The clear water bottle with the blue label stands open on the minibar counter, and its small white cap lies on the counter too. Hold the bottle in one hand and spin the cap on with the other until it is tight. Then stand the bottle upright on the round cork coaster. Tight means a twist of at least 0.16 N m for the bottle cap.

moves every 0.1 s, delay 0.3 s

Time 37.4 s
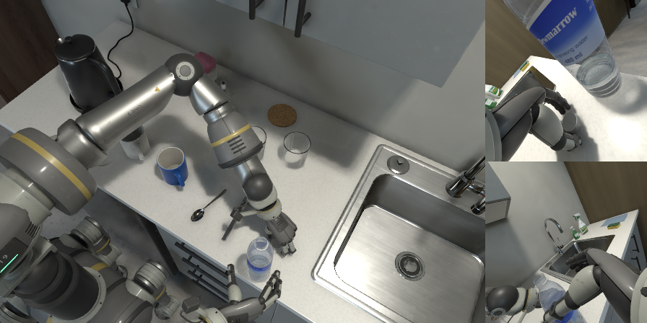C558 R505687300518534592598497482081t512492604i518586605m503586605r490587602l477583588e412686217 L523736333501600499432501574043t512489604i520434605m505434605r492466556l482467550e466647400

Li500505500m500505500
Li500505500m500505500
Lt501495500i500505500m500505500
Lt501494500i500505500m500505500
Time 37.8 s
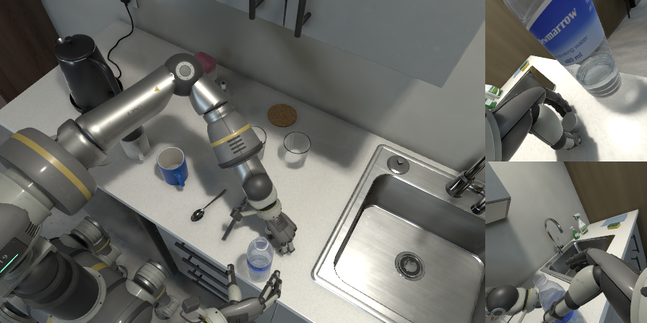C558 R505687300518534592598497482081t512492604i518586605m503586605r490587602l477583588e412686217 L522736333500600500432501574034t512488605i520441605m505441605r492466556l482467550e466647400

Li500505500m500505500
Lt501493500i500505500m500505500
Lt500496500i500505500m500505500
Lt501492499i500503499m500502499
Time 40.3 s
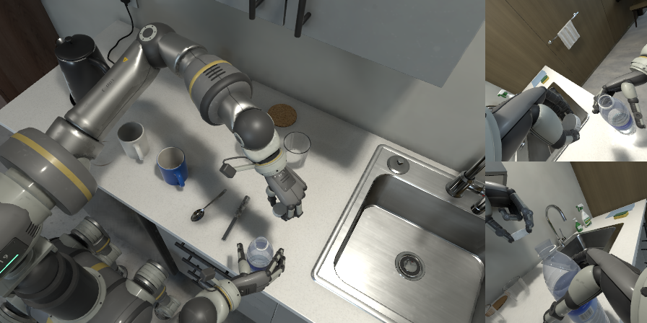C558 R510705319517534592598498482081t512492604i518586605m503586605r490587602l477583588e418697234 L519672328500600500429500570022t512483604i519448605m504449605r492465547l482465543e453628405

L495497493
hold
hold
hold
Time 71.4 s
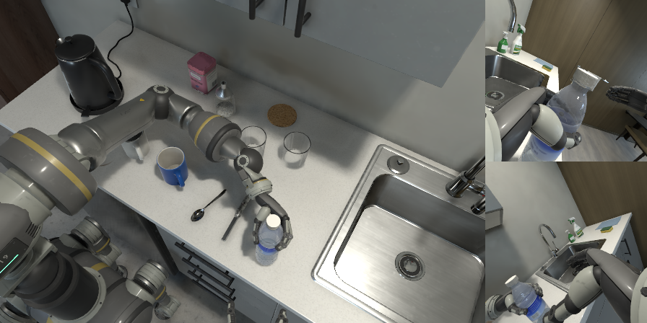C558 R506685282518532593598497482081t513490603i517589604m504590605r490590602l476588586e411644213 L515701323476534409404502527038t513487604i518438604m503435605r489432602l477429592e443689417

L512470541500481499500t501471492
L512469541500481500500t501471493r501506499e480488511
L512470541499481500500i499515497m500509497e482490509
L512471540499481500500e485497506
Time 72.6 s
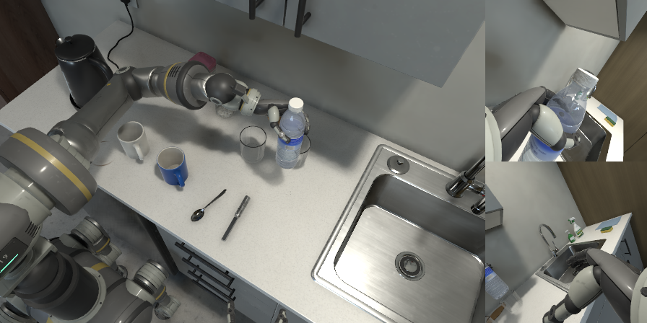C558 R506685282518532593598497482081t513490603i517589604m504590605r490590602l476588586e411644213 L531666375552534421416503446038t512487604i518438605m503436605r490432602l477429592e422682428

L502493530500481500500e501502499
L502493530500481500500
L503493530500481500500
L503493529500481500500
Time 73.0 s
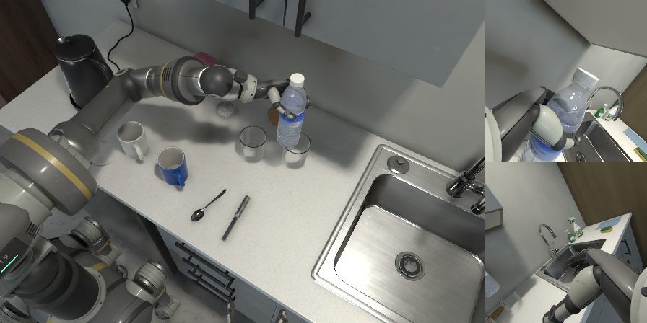C558 R506685282518532593598497482081t513490603i517589604m504590605r490590602l476588586e411644213 L533662390572534439435503424038t513487604i518438605m503436605r490432602l477429592e421684428

L503493529501481500500
L503493529500481500500
L503493530500481500500e510492499
L504495529500481500500l501501500e509489500
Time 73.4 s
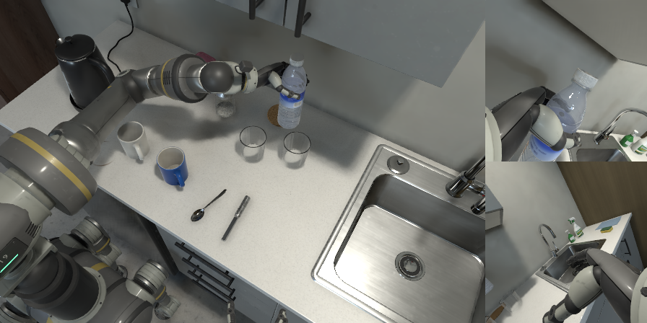C558 R506686282518532593598497482081t513490603i517589604m504590605r490590602l476588586e411644213 L534659404586534462458503409038t513487604i518438605m503436605r490432602l477429592e423684427

L504498529500482500500
L503507529500485500500
L502519529500488500500
L501532528500491500500
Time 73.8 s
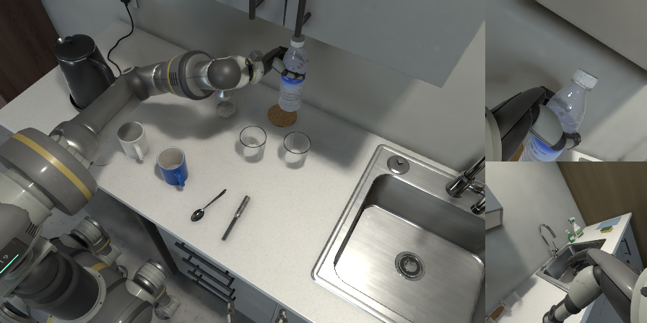C558 R506686282518532593598497482081t513490603i517589604m504590605r490590602l476588586e411644213 L536657417593534487485503401038t513487604i518438605m503436605r490432602l477429592e427681427

L501541527500494500500e486510502
L501546527500496500500e486508502
L501548527500497501500e487509501
L500546526500497501500e490509500
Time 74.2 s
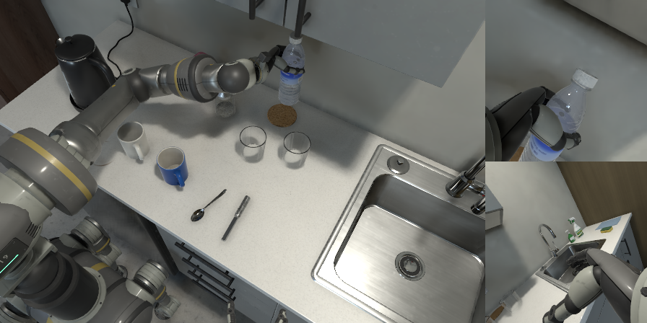C558 R506686282518532593598497482081t513490603i517589604m504590605r490590602l476588586e411644213 L537669432594534503503503400038t513487604i518438605m503436605r490432602l478429592e425683427

L500543525500497500500e495508499
L500535520500497500500
L500523513500498500500
L500512507
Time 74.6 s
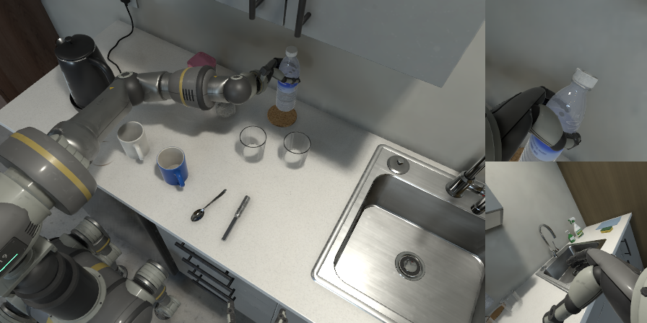C558 R506685282518532593598497482081t513490603i517589604m504590605r490590602l476588586e411644213 L537687442594534507507503400037t513487604i518438605m503436605r490432602l478429592e421686427

hold
hold
hold
hold
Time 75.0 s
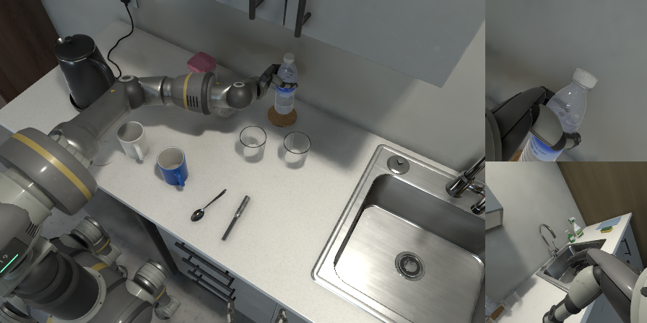C558 R506685282518532593598497482081t513490603i517589604m504590605r490590602l476588586e411644213 L537696447594534510509503400037t513487604i518438605m503436605r490432602l478429592e420689426

hold
hold
L500500500
hold
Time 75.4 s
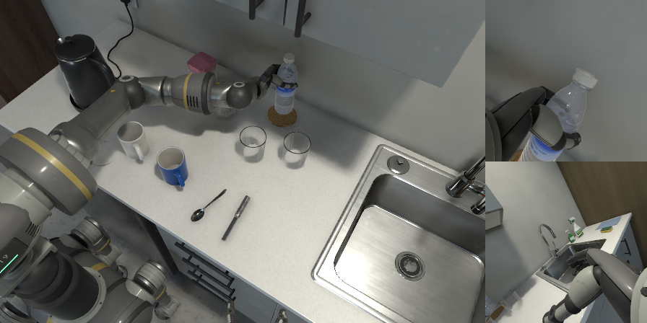C558 R506685282518532593598497482081t513490603i517589604m504590605r490590602l476588586e411644213 L537696447594534510509503400037t513487604i518438605m503436605r490432602l478429592e420689426

hold
hold
hold
hold
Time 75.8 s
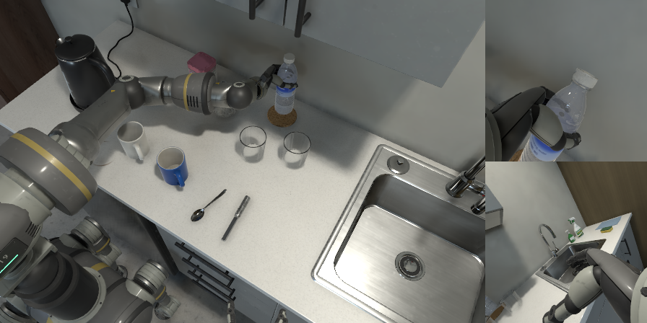C558 R506685282518532593598497482081t513490603i517589604m504590605r490590602l476588586e411644213 L537696447594534510509503400037t513487604i518438605m503436605r490432602l478429592e420689426

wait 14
Li500513497
hold
hold
hold
hold
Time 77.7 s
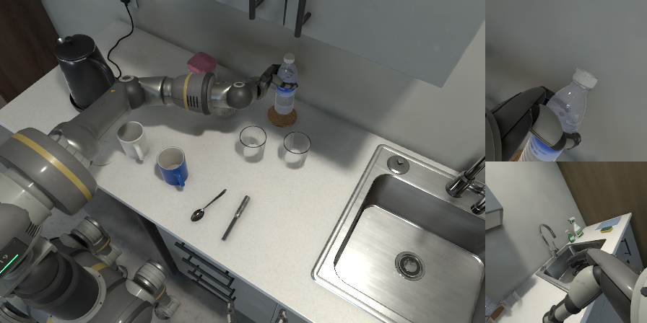C558 R506685282518532593598497482081t513490603i517589604m504590605r490590602l476588586e411644213 L537696447594534510509503400037t513487604i518439604m503436605r490432602l478429592e420689426

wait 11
L499504499
L499508499501499501500t502472493i499512498r500506499e499506498
L499512498e500513495
L499513498501500501500e499516494
L499511499e499515494
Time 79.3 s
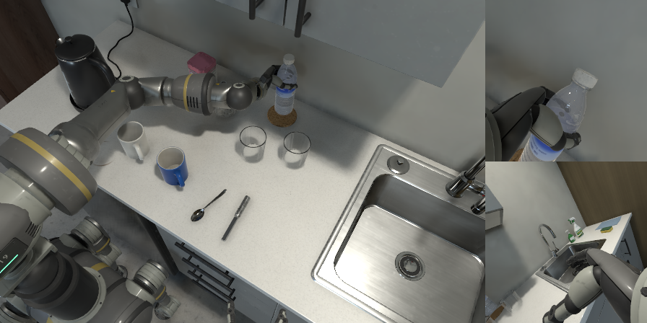C558 R506685282518532593598497482081t513490603i517589604m504590605r490590602l476588586e411644213 L537698447594534510509503400037t513487604i518439604m503436605r490432602l478429592e420689426

L499507499e500512495
L500503499
L500502500l499500500
hold
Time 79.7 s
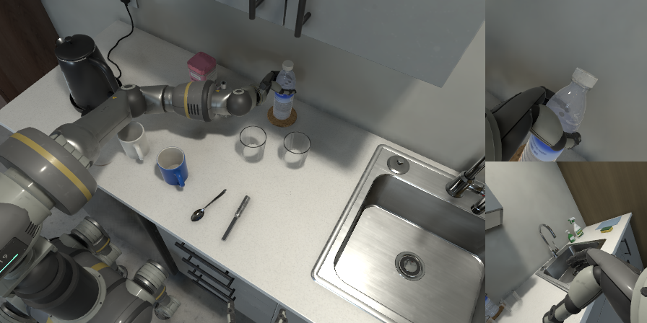C558 R506685282518532593598497482081t513490603i517589604m504590605r490590602l476588586e411644213 L537703447593535510510504401037t513487604i518438604m503436605r489432602l478429592e420695424

hold
hold
Lt501472493l500502500
hold
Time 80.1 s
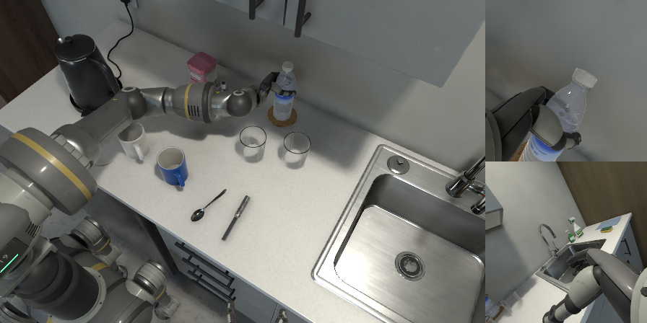C558 R506685282518532593598497482081t513490603i517589604m504590605r490590602l476588586e411644213 L537703447593535510510504401037t513487604i518438604m503436605r489432602l477429592e420697423

hold
hold
hold
hold
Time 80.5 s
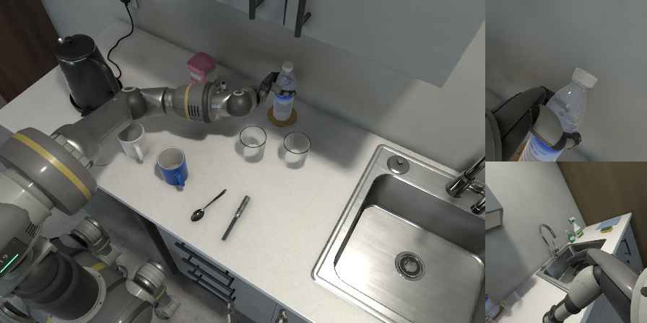C558 R506685282518532593598497482081t513490603i517589604m504590605r490590602l476588586e411644213 L537703447593535510510504401037t513487604i518438604m503436605r489432602l477430592e420697423

hold
hold
hold
hold
hold
Lt500472493
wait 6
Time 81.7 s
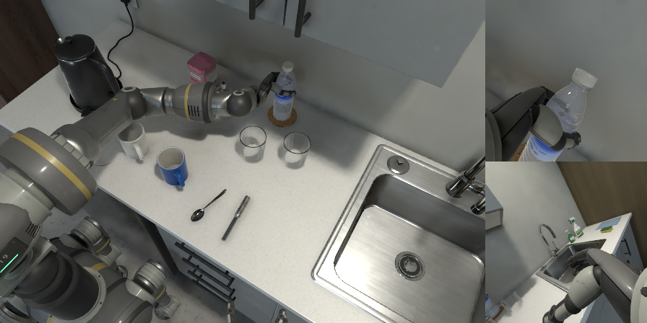C558 R506685282518532593598497482081t513490603i517589604m504590605r490590602l476588586e411644213 L537703447593535510510504401037t513487604i518438604m503436605r489432602l477430592e420697423

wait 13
Le500491504
Le500481508
Le501477509
Le501477508
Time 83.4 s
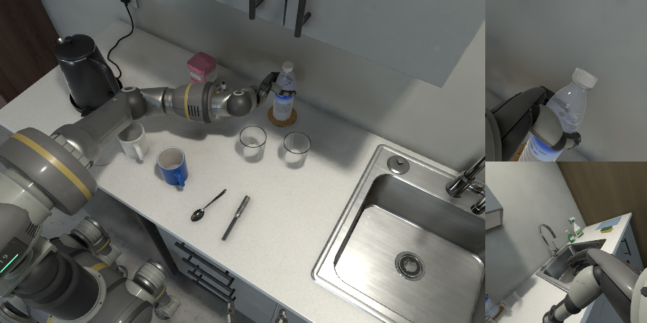C558 R506685282518532593598497482081t513490603i517589604m504590605r490590602l476588586e411644213 L537703447593535510510504401037t513487604i518438604m503436605r489432602l477430592e420697423

Le503480506
hold
Lt499472493m500509497r501506499
hold
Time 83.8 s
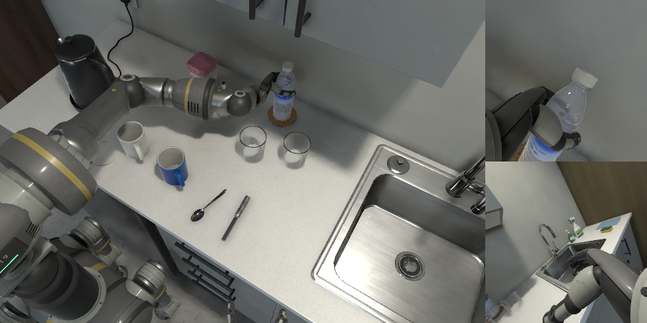C558 R506686282518532593598497482081t513490603i517589604m504590605r490590602l476588586e411644213 L537703446593535510509504401037t513487604i518438604m503436605r489432602l477430592e420688427

hold
L499500500
hold
Lt500484498i500507500m500505499r500503499l500501500
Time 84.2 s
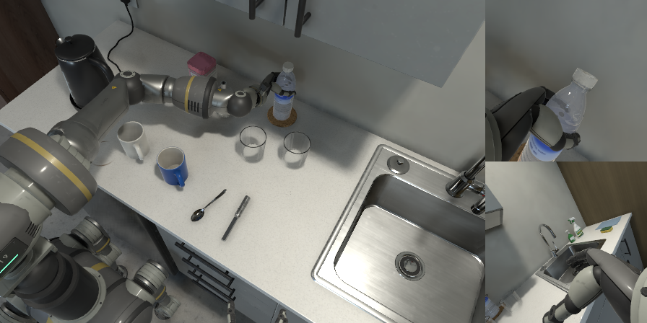C558 R506686282518532593598497482081t513490603i517589604m504590605r490590602l476588586e411644213 L537703447593535510510504401037t511487604i518438604m503436605r490432602l477429591e421685427

Lt500499500i500501500m500501500r500501500l500501500
L500500500t500501500i500499500m500499500r500499500l500499500
hold
Lt500499500m500499500r500499500l500498500
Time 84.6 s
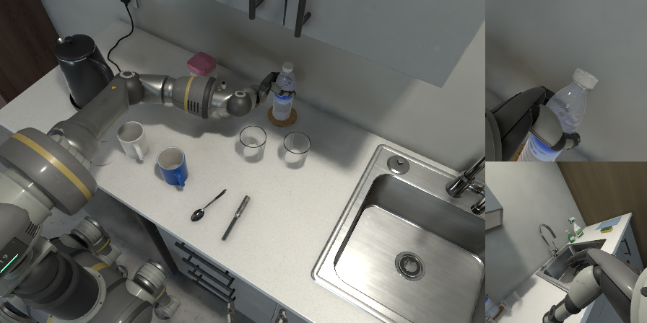C558 R506685282518532593598497482081t513490603i517589604m504590605r490590602l476588586e411644213 L537703447593535510510504401039t511488604i518437605m503435605r489432601l477429591e421685427

Lt500499500i500500499m500499500r500499500
Lt500502500i500497500m500496500r500495500l500496500
Lt501506501i500490501m500491500r500492500l501496500
Lt501511501i500485501m500489500r500490500l501494499
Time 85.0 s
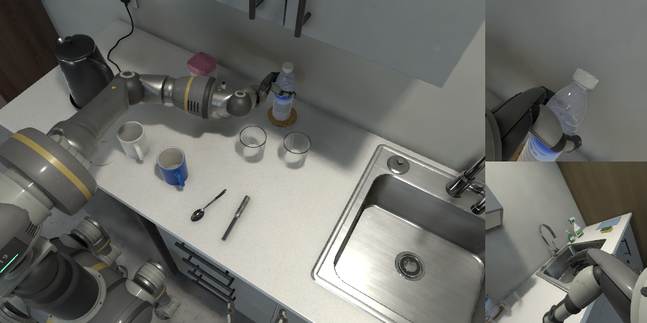C558 R506685282518532593598497482081t513490603i517589604m504590605r490590602l476588586e411644213 L537703447593535510510504401044t511491604i518436605m503434605r490430602l477427591e421685427

Lt501513500i500484500m500489500r500491500l500492497
Lt501511500i500488500m500489500r500489500l499491496
Lt500509499m500489500r500490500l499492496
Lt500506499i500494499m501491500l499494497
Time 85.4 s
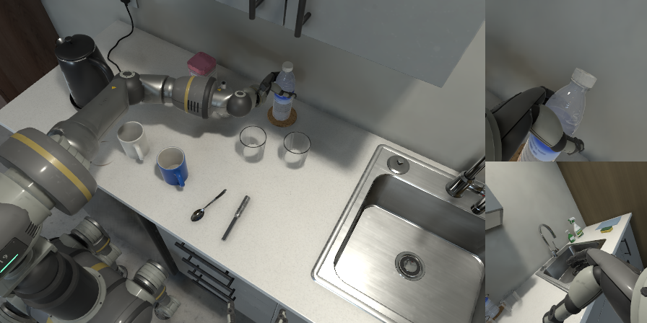C558 R506685282518532593598497482081t513490603i517589604m504590605r490590602l476588586e411644213 L537703447593535510510504401066t512501605i518421605m503423605r489420602l477421590e421685427

Lr500497500
hold
Lm500499500
hold
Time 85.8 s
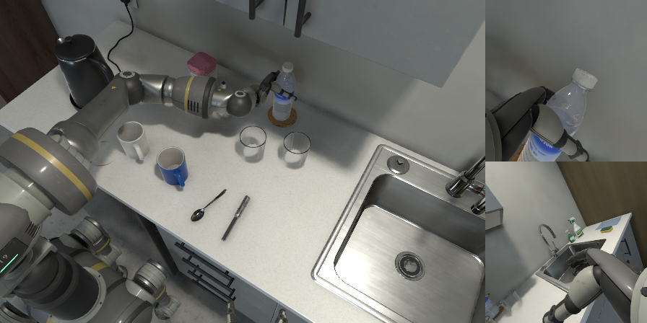C558 R506685282518532593598497482081t513490603i517589604m504590605r490590602l476588586e411644213 L537703447593535510510504401081t512509604i518412605m503412605r489410602l477414587e421685427

hold
hold
L496496499
L490491499e490511499
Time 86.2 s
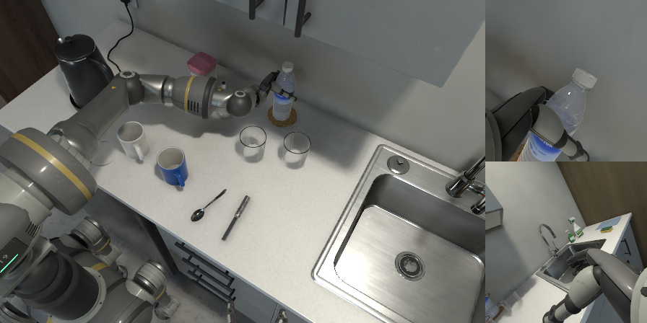C558 R506685282518532593598497482081t513490603i517589604m504590605r490590602l476588586e411644213 L537703447593535510510504401081t512510603i518411604m504411605r489410602l476412586e421685427

L482483498e482521497
L476476498e477518498
L475470497e478507501
L477465498e482499503
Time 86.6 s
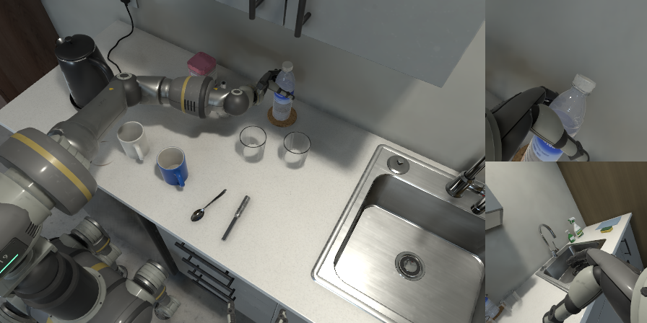C558 R506685282518532593598497482081t513490603i517589604m504590605r490590602l476588586e411644213 L534701446593535510510504401081t512510603i518411604m504410605r489410602l476412586e418687427

L480462498e488494504
L484460498e492494504
L485461498e496494503
Re500498501 L486465499e497494502
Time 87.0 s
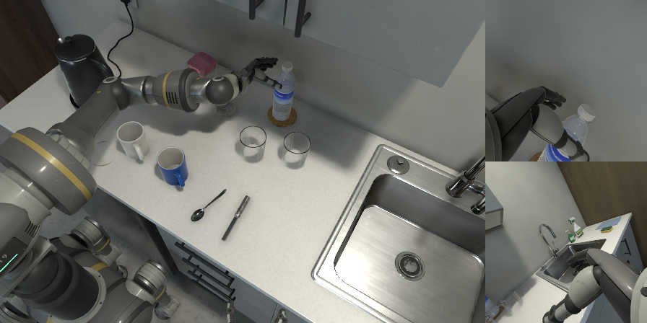C558 R506686282518532593598497482081t513490603i517589604m504590605r490590602l476588586e411644213 L522685445593535510510504401081t512510603i518411604m504410605r489410602l476412586e408691428

L490474499e498494502
L495484498
L498491499
hold
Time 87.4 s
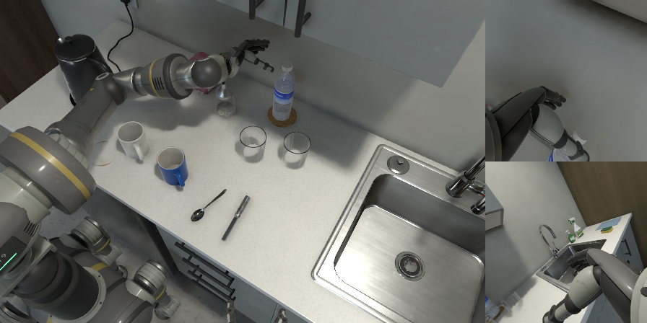C558 R506686282518532593598497482081t513490603i517589604m504590605r490590602l476588586e411644213 L516670444593535510510504401081t512510603i518411604m504410605r489410602l476412586e407688429

L499500501
hold
hold
hold
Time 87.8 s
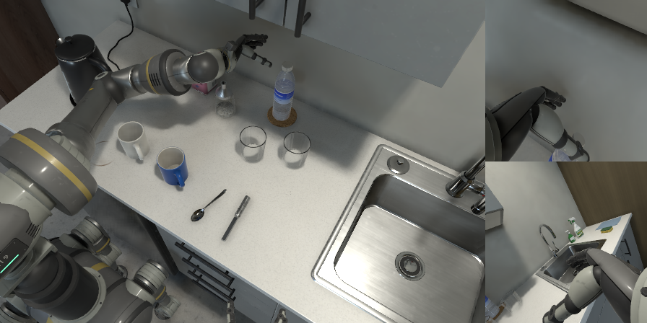C558 R506685282518532593598497482081t513490603i517589604m504590605r490590602l476588586e411644213 L515668444593535510510504401081t512510603i518411604m504410605r489410602l476412586e407688429

hold
hold
hold
hold
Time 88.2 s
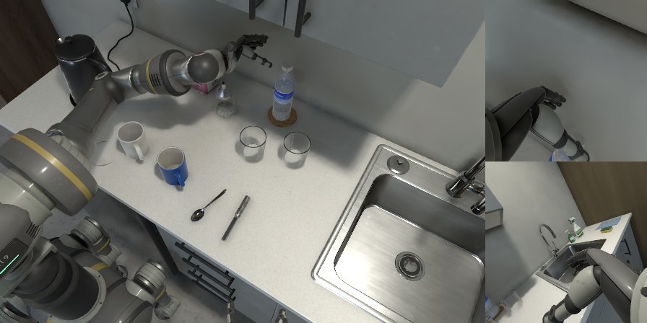C558 R506685282518532593598497482081t513490603i517589604m504590605r490590602l476588586e411644213 L516668444593535510510504401081t512510603i518411604m504410605r489410602l476412586e407688429

hold
hold
hold
hold
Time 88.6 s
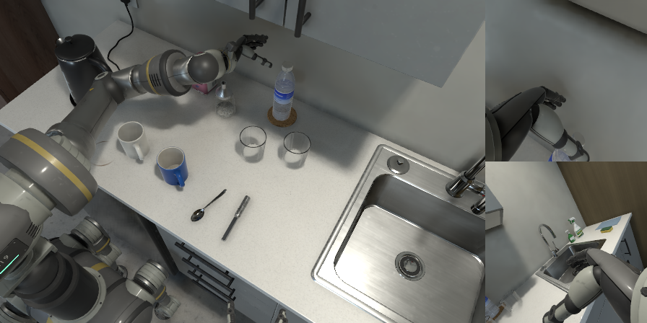C558 R506685282518532593598497482081t513490603i517589604m504590605r490590602l476588586e411644213 L516668444593535510510504401081t512510603i518411604m504410605r489410602l476412586e407688429

hold
hold
hold
hold
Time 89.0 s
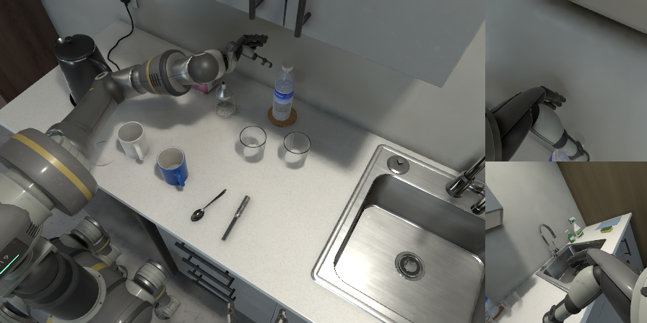C558 R506685282518532593598497482081t513490603i517589604m504590605r490590602l476588586e411644213 L516668444593535510510504401081t512510603i518411604m504410605r489410602l476412586e407688429

done
